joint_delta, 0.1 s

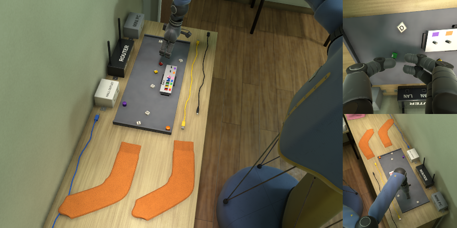R joints 104 38 -113 105 -69 0 58, 794 -195 47, 14 2 -99, -15 99 0, 17, tips 0 -20 159, 15 19 160, -15 18 160. Torso joints 564. Camera 315 925 1098, 22 -58 -79, -89 -44 8

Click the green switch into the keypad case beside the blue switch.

R499479483445482562550501t500500500i500500500m500500500 T501
